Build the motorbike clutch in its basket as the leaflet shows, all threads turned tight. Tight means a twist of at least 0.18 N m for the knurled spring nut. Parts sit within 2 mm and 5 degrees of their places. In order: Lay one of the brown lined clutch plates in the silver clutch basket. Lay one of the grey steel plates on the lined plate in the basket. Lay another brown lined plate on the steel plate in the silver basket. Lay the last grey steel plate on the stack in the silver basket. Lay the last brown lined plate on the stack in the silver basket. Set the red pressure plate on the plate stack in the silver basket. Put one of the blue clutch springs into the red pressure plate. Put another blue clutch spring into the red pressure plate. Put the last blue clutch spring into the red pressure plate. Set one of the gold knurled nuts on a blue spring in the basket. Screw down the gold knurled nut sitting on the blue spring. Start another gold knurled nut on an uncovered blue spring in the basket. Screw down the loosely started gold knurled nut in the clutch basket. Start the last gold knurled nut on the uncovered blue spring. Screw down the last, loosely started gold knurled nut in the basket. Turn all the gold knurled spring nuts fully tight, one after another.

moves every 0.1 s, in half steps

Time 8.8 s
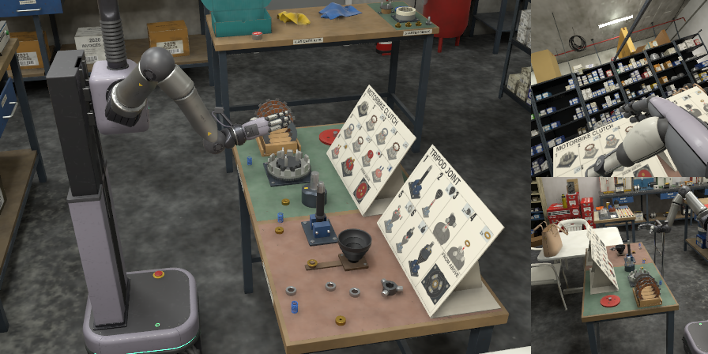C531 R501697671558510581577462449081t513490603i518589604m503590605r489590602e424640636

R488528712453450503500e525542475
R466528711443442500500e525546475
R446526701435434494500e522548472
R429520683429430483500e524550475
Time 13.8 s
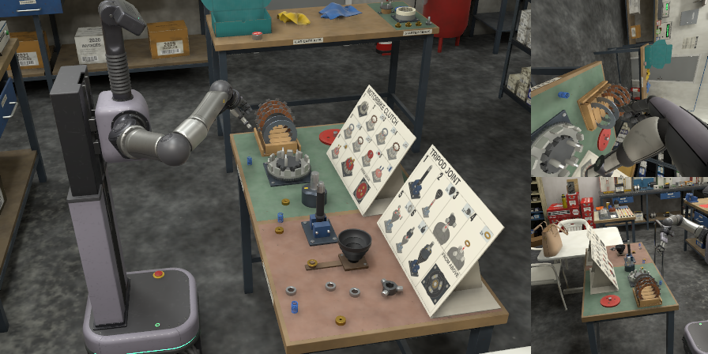C531 R478721714556582510482500598081t513490603i518589604m503590605r489590602e431697621

hold
hold
hold
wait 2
Ri501500500r500487501
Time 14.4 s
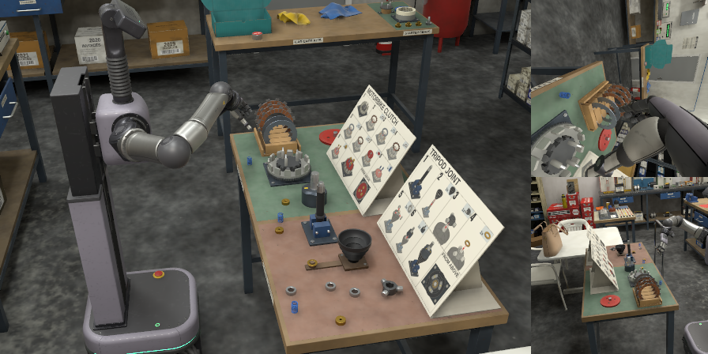C531 R478722714556582510482500598081t513490603i518589604m503590605r489590602e431699621

Ri502500500m501500500r500463494
Rm502500500r502447471
Rr502458456
Rr502482463
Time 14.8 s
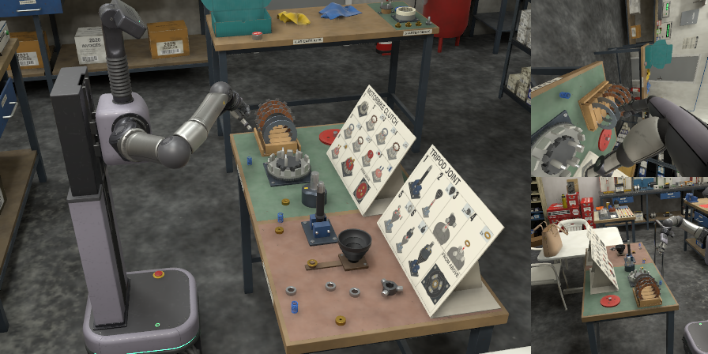C531 R478722714556582510482500598081t513490603i520589604m505590605r491534569e431699621

Rr501496482
Rr500499494
R499500504t500502501i500496501m500498500r500499496
R501504521501500497500t500511501i500486501m500489500
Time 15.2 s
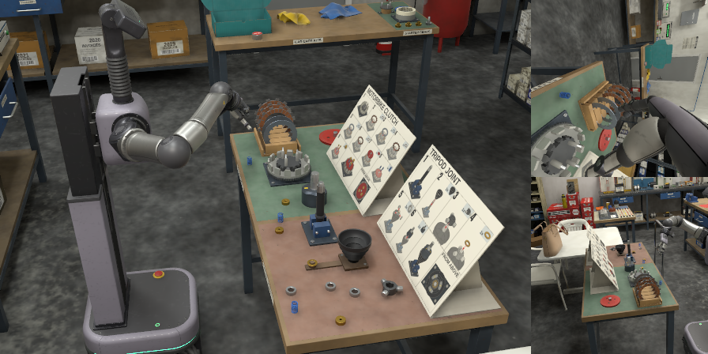C531 R478722715556582510482500598081t513490604i520587605m505589605r491533557e431699621

R502508544501500496500t500511501i500486501m500488500
R502514563501500496500t500513500i500489500m500488500
R502514571500500494500t500511500i500490500m500488500
R501516573502500493500t500513500i500489500m500488500
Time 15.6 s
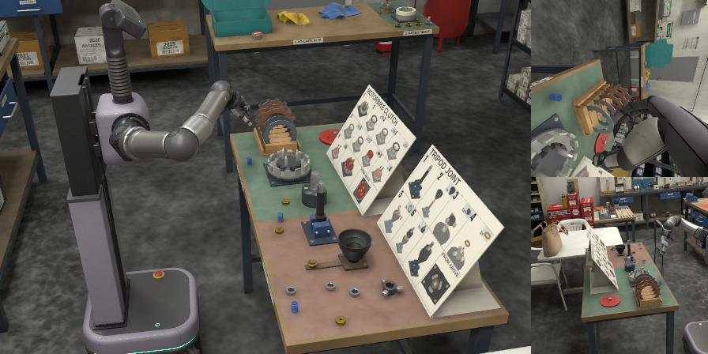C531 R479724724558581510483500598053t513506604i520570606m505573605r491533556e436696626

R501516573502500493500t500514500i500489500m500488500
R501514573502500493500t500512500i500488500m500488500
R502514575502500493500t500510500i500488500m500488500e536488560
R502516575500500494500t500510500i500494500m500489500e537492562
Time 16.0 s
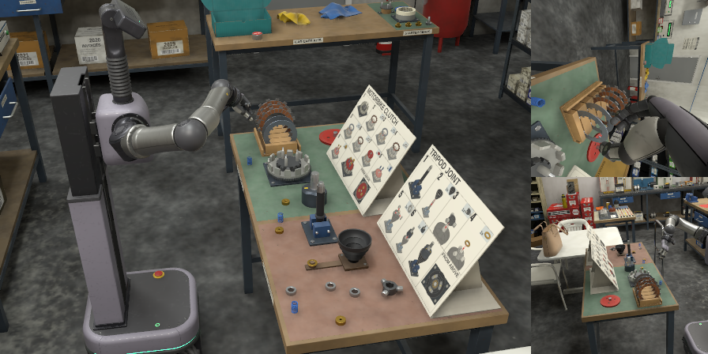C531 R480726734561579511483500599028t513519605i520558606m505560605r491533556e442693635

R502516575502500493500t500503500i500495500m500494500
R502516575502500493500t500504500m500497500
R500516576502500493500t500501499i500497499m500498499
R501516573t501508498i500495498m500495498r500501498
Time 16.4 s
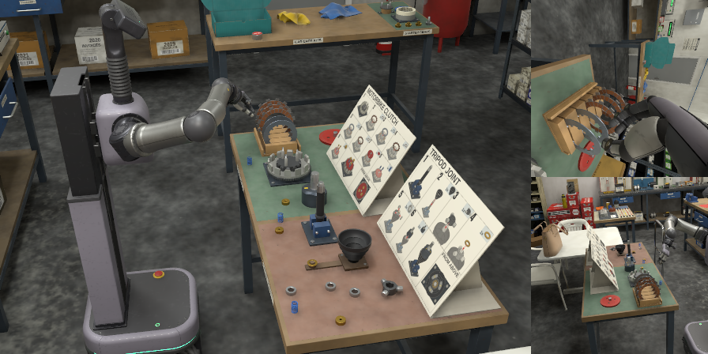C531 R480729748564576511483500599016t513524604i520552605m505553605r491533556e447691646

R501516573500500494500t500501500i500499500m500499500r500501500
R501516573502500493500t500505499i500498500m500498500r500500499
R502514575502500493500t500508498i499496499m500497499r500500498e522506568
R501514573502500493500t500499500i500502500m500502500r500500501
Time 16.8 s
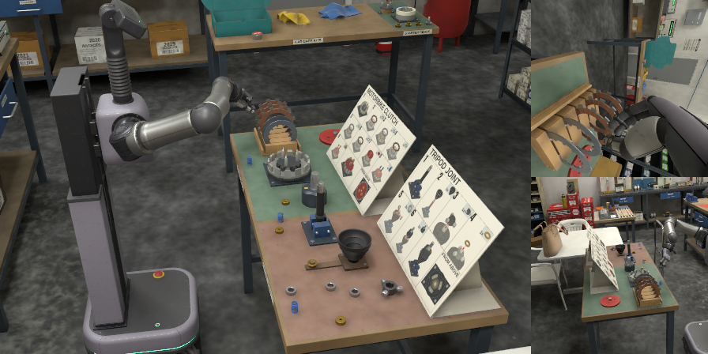C531 R481732758566574511483500599008t513530603i519549605m505550605r491534555e451691657

R501516573502500493500r500500501
R501516573502500493500t499494502
R501516573502500493500
R499510555
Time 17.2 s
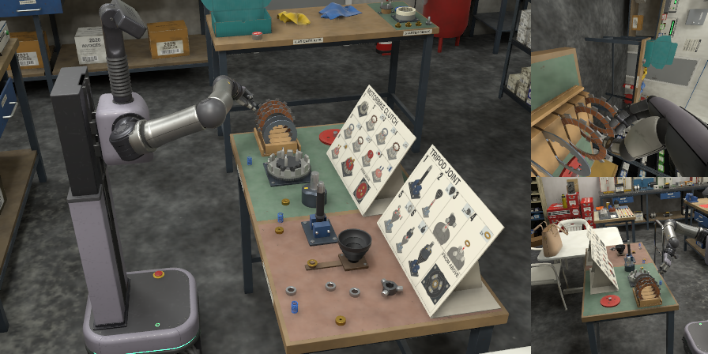C531 R482734771569572512483500599015t512526604i520553605m505553605r491534555e453692668

R498506532
hold
R499500503
hold
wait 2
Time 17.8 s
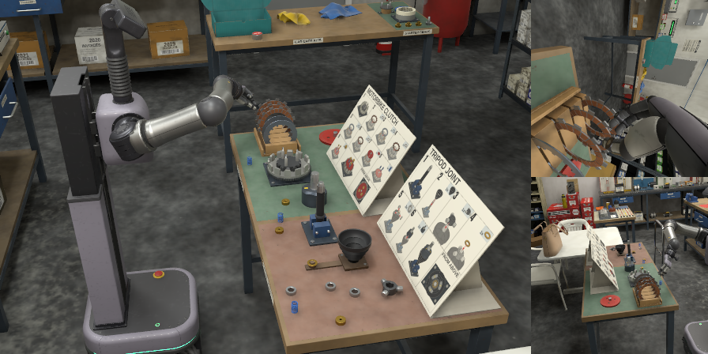C531 R482735774569571512483500599015t512526605i520553605m505553605r491534555e454692672

hold
R500498500
R499498498
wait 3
R518518505
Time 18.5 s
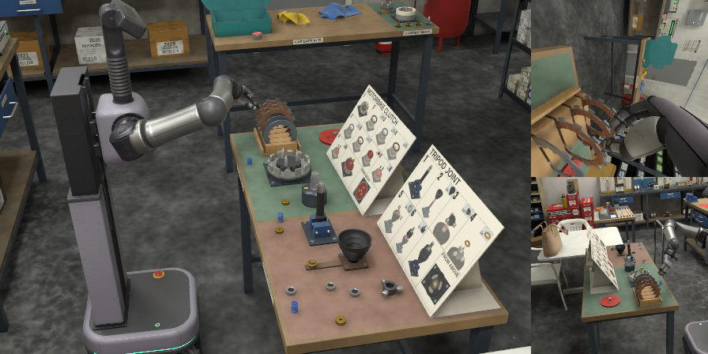C531 R482735773569571512483500599015t512526605i520553605m505553605r491534555e454692672

R537536509498500501500e510530511
R547548510
R545546508
R536538507
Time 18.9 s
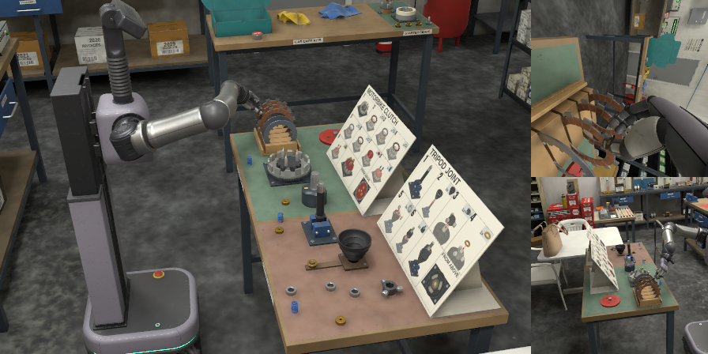C531 R488741775569571511483500599015t512526605i520553605m505553605r491534555e455697674

R527528506
R518518505
hold
hold
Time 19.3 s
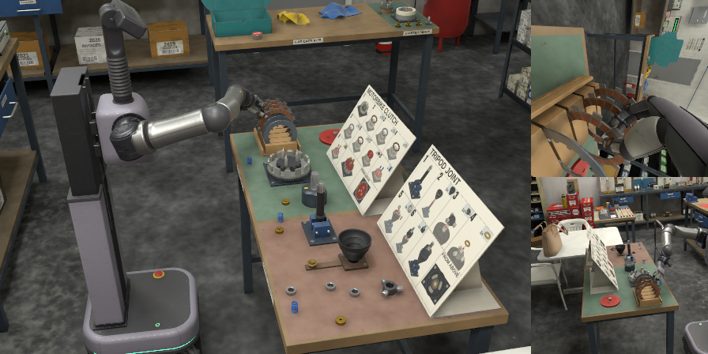C531 R492745775569571512483500599015t512526605i520553605m505553605r491534555e456699675

hold
hold
Rt500506500i500496500m500496500
hold
Rt500506500i500496500m500496500
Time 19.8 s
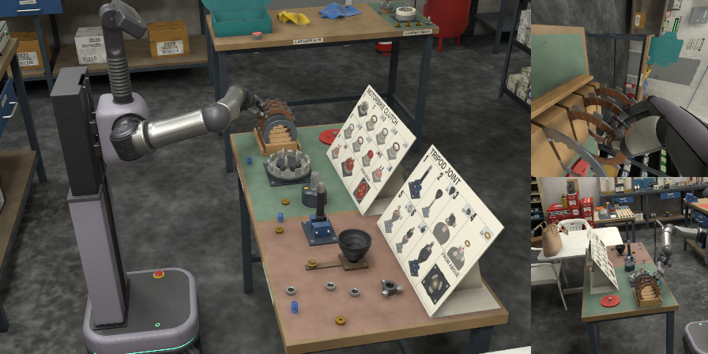C531 R492745775569571512483500599007t512530605i520550605m505550605r491534555e456699675

Rt500506500i500495500m500496500
Rt500505500i500495500m500496500
Rt500505500i500495500m500496500
Rt500501499i500500499
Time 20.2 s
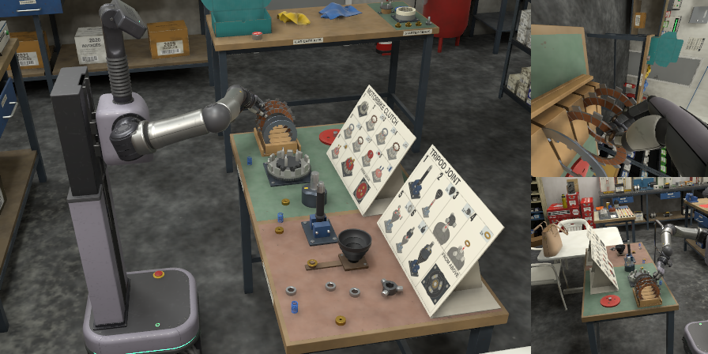C531 R492745775569571512483500599001t512533605i520546606m505547605r491534555e456699675

Rt501507497i499497499m500498499
Rt502513495i499495498m500497498r500500498
Rt502517494i498493498m500495497
Rt502515494i498493497r500500497
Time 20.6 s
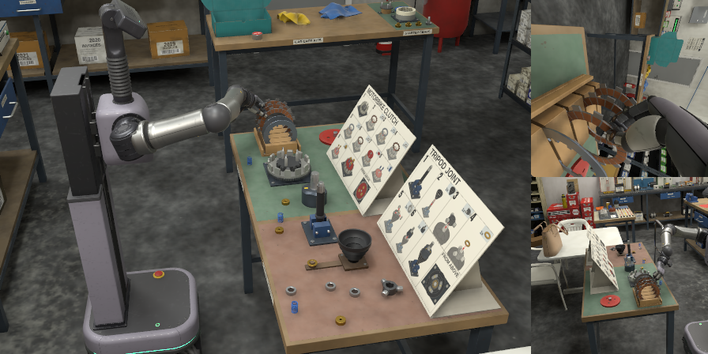C531 R492745775569571512483500599000t513535604i520546606m506547605r491534554e456699675

Ri498492497m499494497
R498496501r500500498
R498478501t501514495r500500498
R498454501
R498420501r500500498e489462497
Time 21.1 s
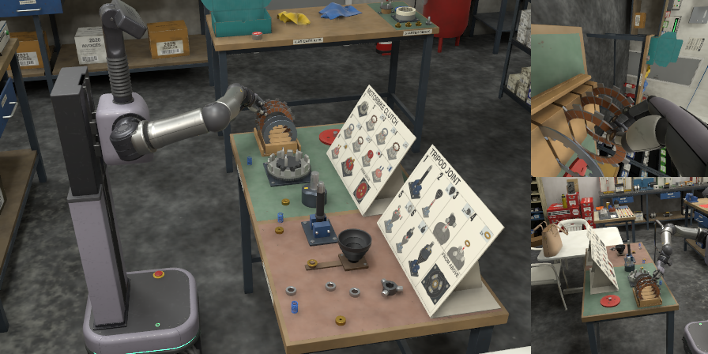C531 R492743775569571512483500599000t512535605i520546606m505546605r491534551e455698675

R498390501e484452497
R498370501r500501498e480448498
R497364499e479448501
R497380490495496497500e480456496
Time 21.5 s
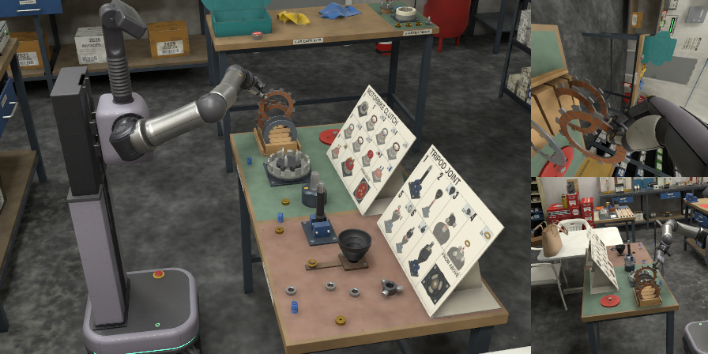C531 R493724775569571511483500599000t512535605i520546606m505546605r491535549e453690675

R497404478490492495500r500501498e484466490
R498438463477486488500e488476483
R501464451467480483500
R502486442460476480500
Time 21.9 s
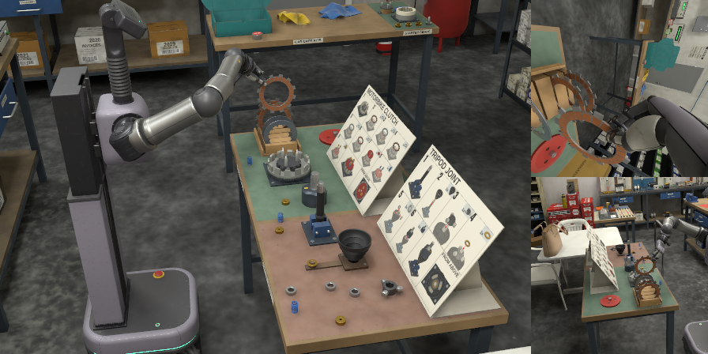C531 R493711770572569509477511597000t512535605i520546606m505546605r491536547e450685673

R502502436457474478500
R503510432456472476500
R502514430455472477500
R502514430455472477500e494498464
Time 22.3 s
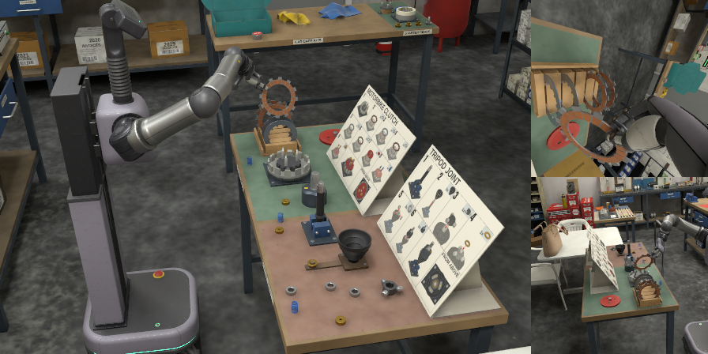C531 R493712759579561505466537586000t512535605i520546605m505546605r491536547e449683667

R502514430455472477500e494498464
R502516430455472479500e494498464
R502514430455474479500e492496463
R502516430455474479500
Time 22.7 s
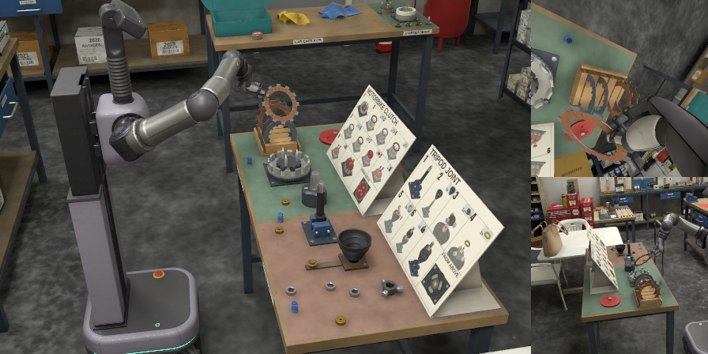C531 R494714747586552504460562568000t512535605i520546605m505546605r491536547e448683661

R502518430455472477500
R504520429455472477500
R504526429455472477500
R505536431457474478500
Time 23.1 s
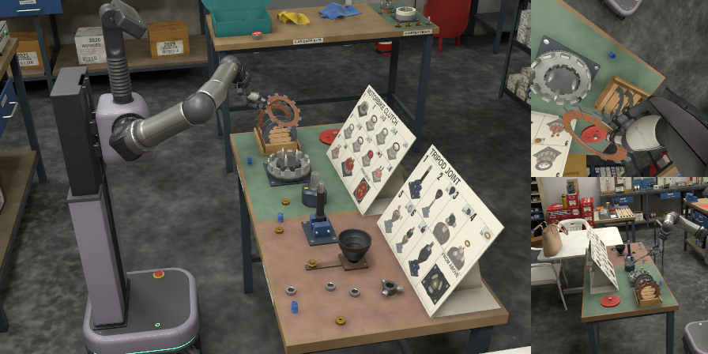C531 R495718736591541506460581543000t512535605i520546605m505546605r491536547e446682655

R505546433457474478500e491510461
R509564436457474478500e496518463
R509584438457474478500e500526466
R510604442457474478500e503530472
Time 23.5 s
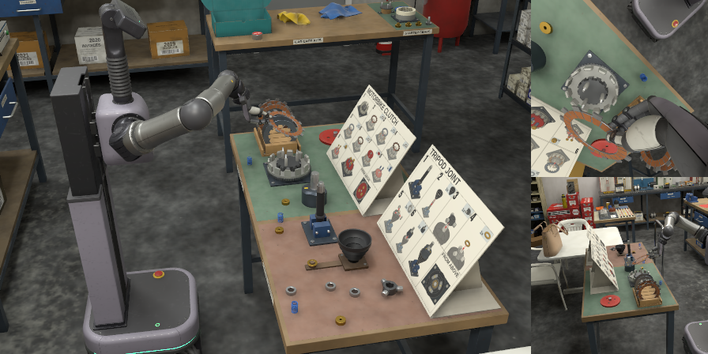C531 R497727725594532511467593517000t512535605i520545605m505546605r491536547e445684649

R510612448460476480500e508532479
R507586464472482486500e508526487
R502548480485490492500
hold
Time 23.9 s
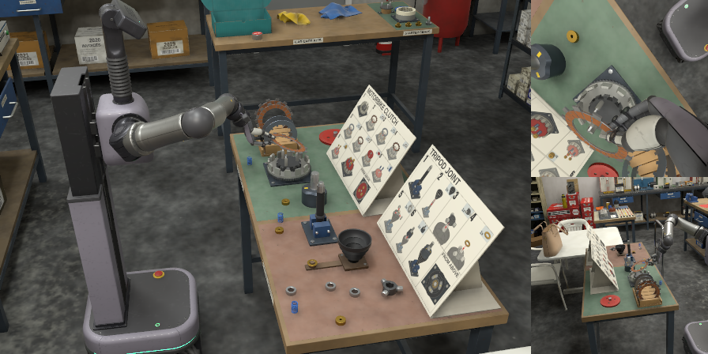C531 R499741718595526516475597496000t512535605i520545605m505546605r491536547e446689646

hold
hold
hold
R503518503504504501500
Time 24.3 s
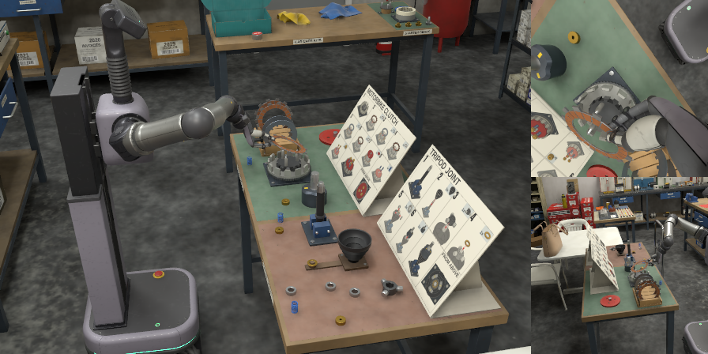C531 R498742718595525517475597496000t512535605i520545605m505546605r491536547e446689646

R508536504511506501500
R509546501
R507546502
R503542501
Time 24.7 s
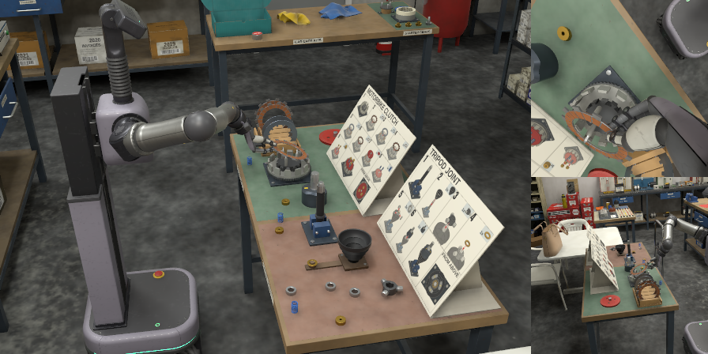C531 R500748718596525515474597501000t512535605i520545605m505546605r491536547e447692646

R499538503502500499500e509522503
R496536501e509524501
R496534501
R498524501
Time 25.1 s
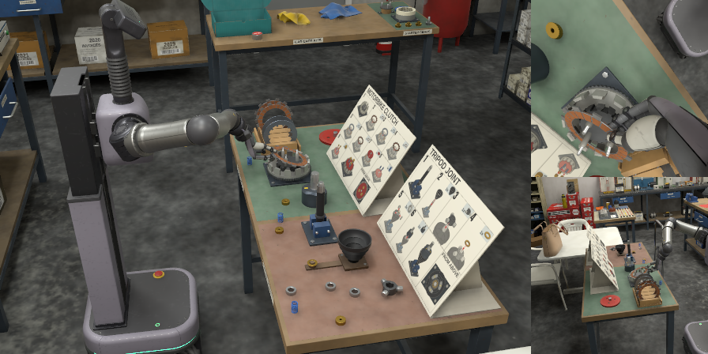C531 R500754718596525515475597501000t512535605i520545605m505546605r491536547e449695647

hold
hold
hold
R494504500t502511496i499495498m500495498
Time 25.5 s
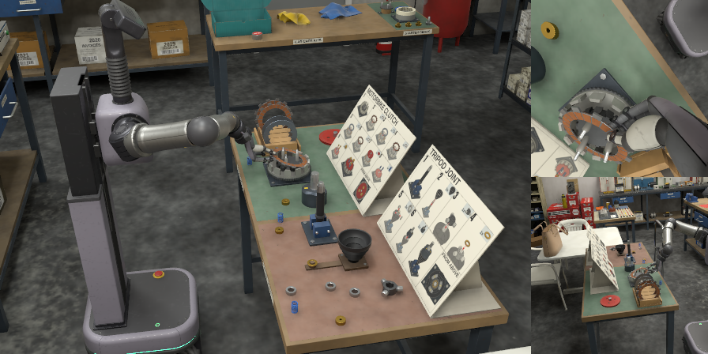C531 R499756718596525516475597501000t512535605i520545605m505546605r491536547e449696647

R485506499t501504499i500498499m500498499
R478508497t500499500i500501500m500501500
R472510497t500498500i500502500m500503500
R468512498t500498499i500504500m500505500
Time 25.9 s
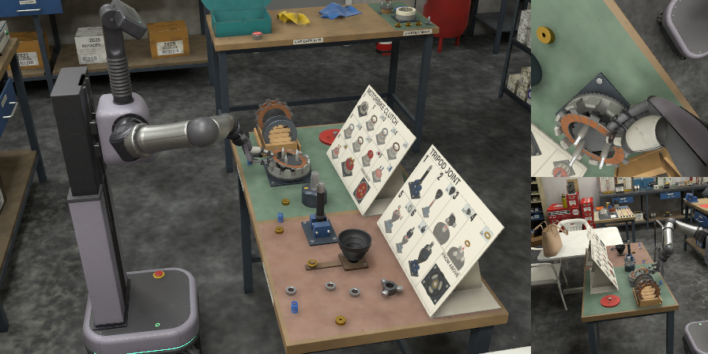C531 R497757717596525515475597501002t512532605i520546605m505546605r491536547e449696646

R470514499t500497499i500505500m500506500
R472512499t500494499m500507500r500499504
R472510497t500495500m500503500
R479508499i500503500m500503501r500500505
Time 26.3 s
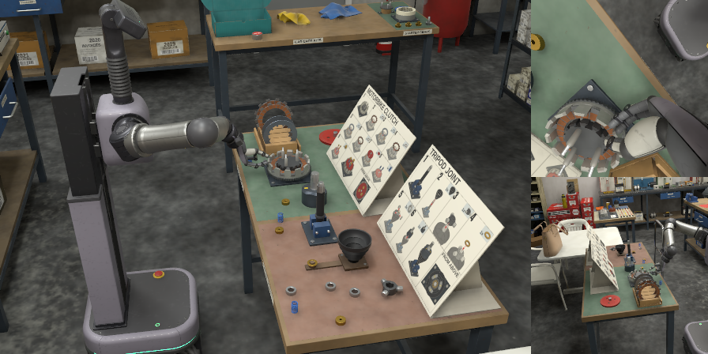C531 R492760717596525516475597501012t512527604i520551605m505553605r491535550e449696646

R487504500t501499500i500501500m500499501r500499505
hold
Rr500499503
hold
hold
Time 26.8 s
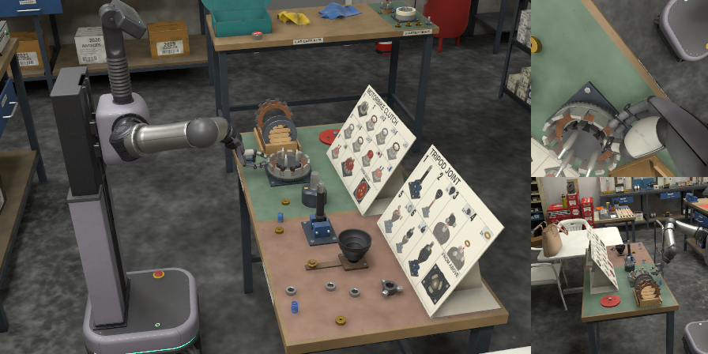C531 R491760716596525515475597501013t513527604i520552605m505552606r492534555e449696645

hold
hold
hold
R499498503e502508499
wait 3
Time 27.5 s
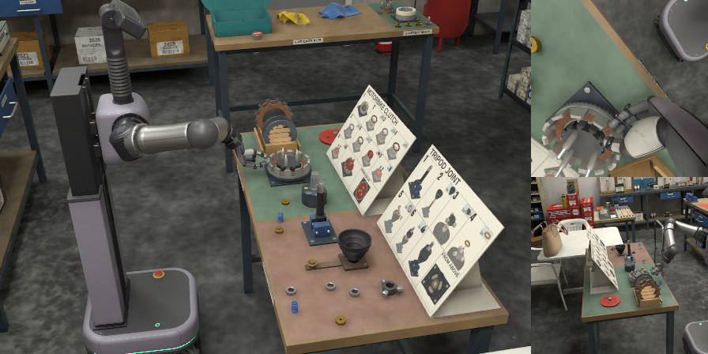C531 R491760717596525515475597501013t513527604i520552605m505552606r491534555e449697645

hold
R497472509518510509500t500499500i500501500m500501500
R497444516533522519500
R497422522548530524500
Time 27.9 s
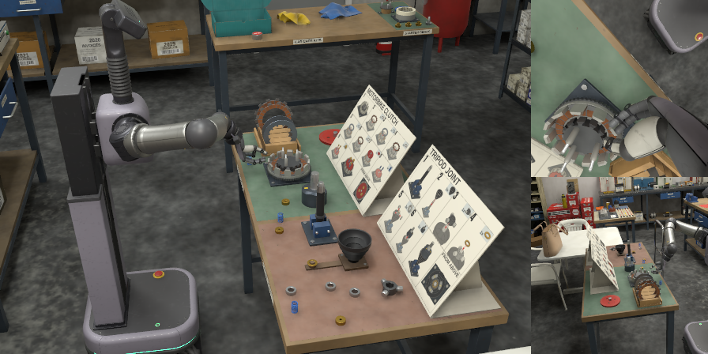C531 R491757717595528513471595510014t513526604i520552605m505553606r491534555e448696644

R496416527553532527500
R496420533554532529500e487494479
R495428537554532529500e494502487
R494440546554534529500
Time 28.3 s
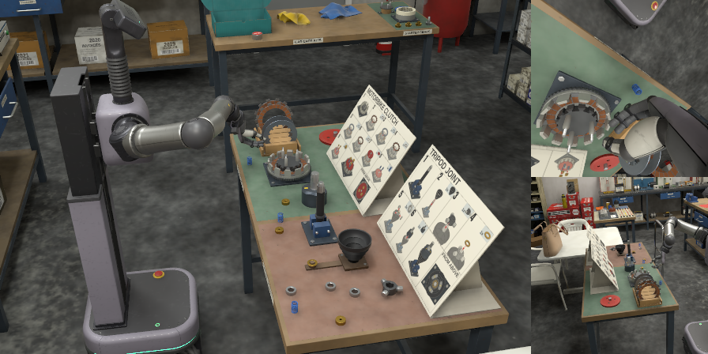C531 R490743723591541505461580547015t513526604i520553605m505553606r491534555e446695641

R494452552556534528500
R493464561556534528500
R491474570556532528500
R489482577554532529500
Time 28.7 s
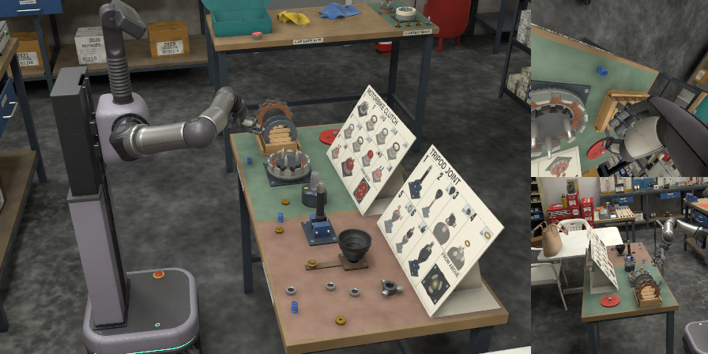C531 R489738732584554503463554575015t513526604i520553605m505553606r491534555e447695643

R489490582554532529500e522518535
R489494583554532529500e524526536
R488496586556532528500e524532536
R488496586556532528500e523532539
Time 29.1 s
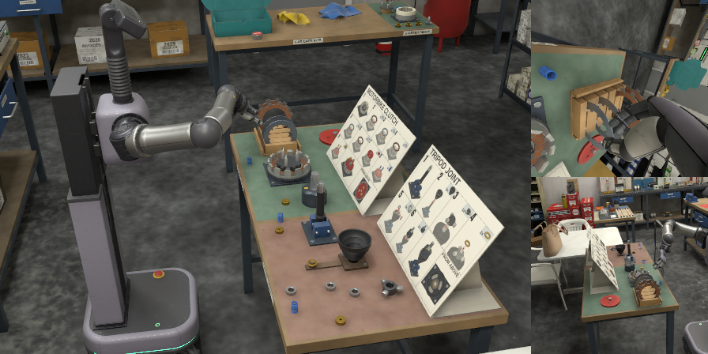C531 R488738744576564506471527592015t513526604i520553605m505553606r491534555e451698648

R489496582553532527500e521532539
R490496558538522519500e516526529
R494498533
hold
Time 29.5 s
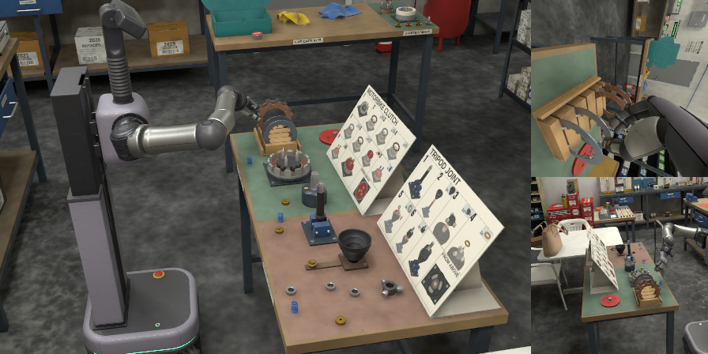C531 R486737755569571511482502598015t513526604i520553605m505553606r491534555e454703653

hold
R498500501
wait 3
R497500499500502500500
hold
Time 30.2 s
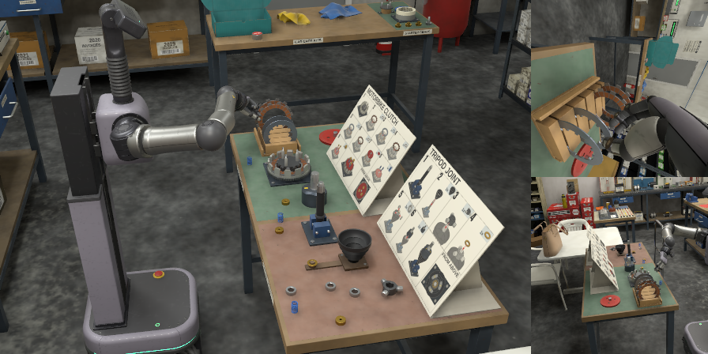C531 R486737755569571512482500598015t513526604i520553605m505553606r491534555e454703653

hold
hold
hold
R518518505
R536538507502498499500
